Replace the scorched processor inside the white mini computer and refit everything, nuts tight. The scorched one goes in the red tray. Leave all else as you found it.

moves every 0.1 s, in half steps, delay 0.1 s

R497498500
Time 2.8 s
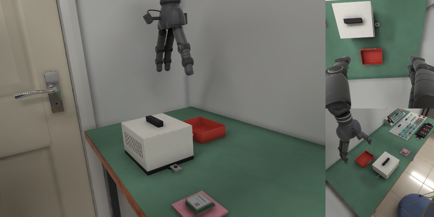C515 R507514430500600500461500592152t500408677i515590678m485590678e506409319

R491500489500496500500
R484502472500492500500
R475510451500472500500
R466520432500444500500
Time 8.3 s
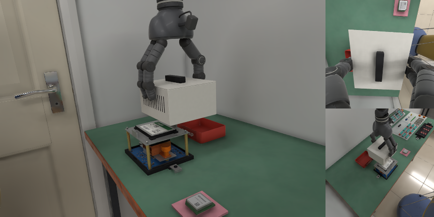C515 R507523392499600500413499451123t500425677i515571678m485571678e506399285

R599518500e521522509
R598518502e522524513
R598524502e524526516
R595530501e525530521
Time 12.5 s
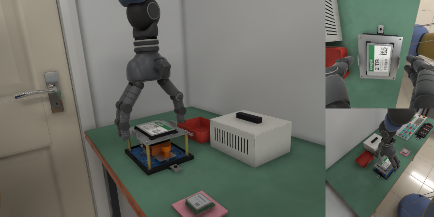C515 R489545392500600500413500451143t500417676i515582678m485582678e517412295

hold
hold
Rt500509500i500491500m500491500
Rt500512500i500488500m500487500
R497500503t500511500i500488500m500488500
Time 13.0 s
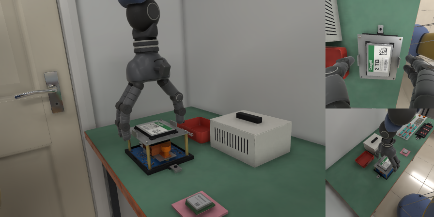C515 R489545392500600500413500451133t500422677i515577678m485577678e517412295

Rt500507500i500488500m500488500
R498498501t500504500i500488500m500487500
Rt500492500i500488500m500488500
Rt500499501i500498500m500498500
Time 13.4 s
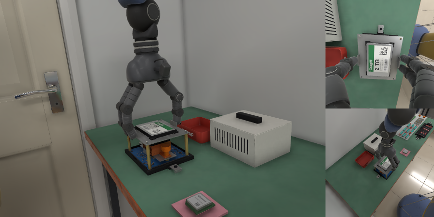C515 R489545392500600500413500451113t500429676i515564678m485564678e517412295

Rt500509502i500493501m500493501
Rt500520502i500487501m500487501
Rt500519502i500485501m500485501
Rt500522500i500479500m500479500
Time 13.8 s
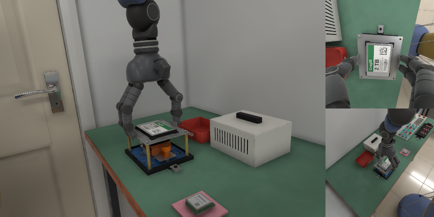C515 R489545392500600500413500451111t500430678i515563678m485563678e517412295

hold
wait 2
R498482501
R495464504
R489446515e478472495
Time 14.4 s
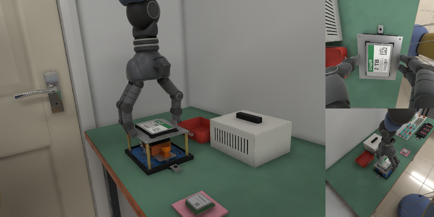C515 R489543392500600500413500451110t500430677i515562678m485562678e517411295

R476436531e468466511
R455452556e469478544
R439480577e475494576
R433502585e476506593
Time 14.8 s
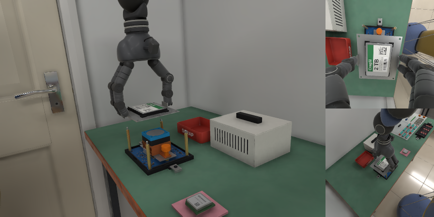C515 R482533401500600500413500451110t500429677i515561678m485561678e511405298

R433518585e479516596
R435532581e482524596
R438542575e483532595
R446560566e489542590
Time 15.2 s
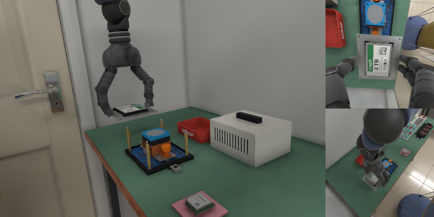C515 R468539419500600499413500451110t500429677i515561678m485561678e505408321

R457576554e497550581
R473582533e509554563
R487578513e516550541
R497556503
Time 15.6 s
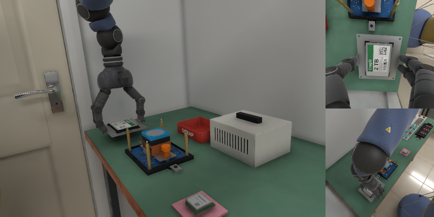C515 R460556429500600499413500451110t500429677i515561678m485561678e503418339

R496532498
R497514497
R499506498
R500500500
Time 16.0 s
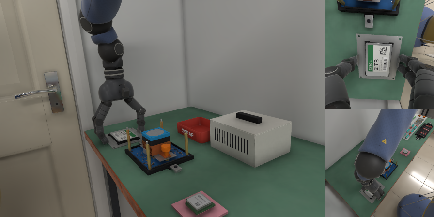C515 R459563429500600500413500451110t500429677i515561678m485561678e505423343

hold
R500500500
hold
Rt500518501i500486500m500486500
Rt500506501i500495500m500495500
R500498500t500499500i500501500m500501500
Rt500498500i500502500m500502500
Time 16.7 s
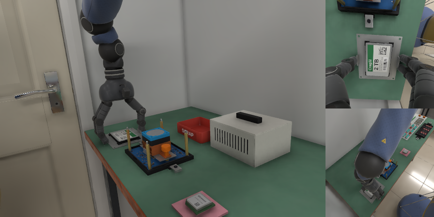C515 R460563429499600500413499451112t500428677i515562678m485562678e505424343

Rt500497500i500503500m500503500
R497496500t500496500i500504500m500504500
R497492500t500491500i500515500m500514500
R499480498t500488500i500521500m500520500
R500466494500506500500t500490500m500517500
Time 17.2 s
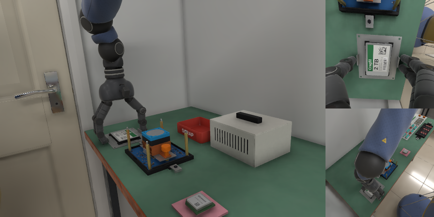C515 R460562429500600500413500451124t500422677i515569679m485568679e505423343

R510446484500524500500
R521430472500542500500e512472446
R534428456500560500500t500501500e520474431
R540432445500576500500e533484421
